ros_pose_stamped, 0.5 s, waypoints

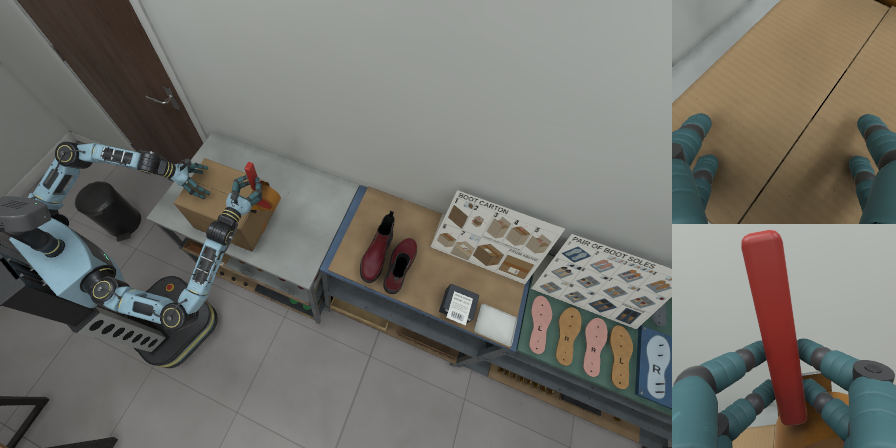R 659 -383 438, 96 29 -1, 29 -94 -17, 15, tips 17 -16 130, 19 15 130, -19 20 131, -19 -11 129. L 585 -111 258, 51 -39 -77, -60 -80 0, 110, tips 19 64 131, 19 -63 131, -19 -63 131, -19 63 131. Base. Camera 317 -1057 1482, 34 29 -89, 64 -77 0
right_pose: {position: {x: 0.6595, y: -0.3833, z: 0.4378}, orientation: {x: -0.708, y: -0.046, z: -0.686, w: 0.163}}
right_gripper: {position: 0.0148}
right_thumb: {thumb_x: 0.0172, thumb_y: -0.0162, thumb_z: 0.1305}
right_index: {index_x: 0.0186, index_y: 0.0147, index_z: 0.1299}
right_middle: {middle_x: -0.0186, middle_y: 0.0201, middle_z: 0.1306}
right_ring: {ring_x: -0.0186, ring_y: -0.0111, ring_z: 0.1294}
left_pose: {position: {x: 0.5851, y: -0.1109, z: 0.2585}, orientation: {x: 0.891, y: -0.299, z: 0.323, w: 0.109}}
left_gripper: {position: 0.1104}
left_thumb: {thumb_x: 0.0190, thumb_y: 0.0635, thumb_z: 0.1312}
left_index: {index_x: 0.0186, index_y: -0.0631, index_z: 0.1311}
left_middle: {middle_x: -0.0186, middle_y: -0.0633, middle_z: 0.1310}
left_ring: {ring_x: -0.0186, ring_y: 0.0630, ring_z: 0.1310}
base: {forward: 0.0000, left: 0.0000, turn_left: 0.000}

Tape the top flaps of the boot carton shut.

right_pose: {position: {x: 0.6333, y: -0.2947, z: 0.4430}, orientation: {x: -0.686, y: -0.184, z: -0.703, w: 0.029}}
right_gripper: {position: 0.0000}
right_thumb: {thumb_x: 0.0185, thumb_y: 0.0124, thumb_z: 0.1160}
right_index: {index_x: 0.0176, index_y: -0.0274, index_z: 0.0955}
right_middle: {middle_x: -0.0196, middle_y: -0.0273, middle_z: 0.0943}
right_ring: {ring_x: -0.0206, ring_y: 0.0248, ring_z: 0.1024}
left_pose: {position: {x: 0.5857, y: -0.1113, z: 0.2547}, orientation: {x: 0.890, y: -0.301, z: 0.323, w: 0.111}}
left_gripper: {position: 0.1105}
left_index: {index_x: 0.0186, index_y: -0.0635, index_z: 0.1311}
left_middle: {middle_x: -0.0186, middle_y: -0.0622, middle_z: 0.1315}
left_ring: {ring_x: -0.0186, ring_y: 0.0643, ring_z: 0.1315}
base: {forward: -0.0001, left: -0.0001, turn_left: 0.000}
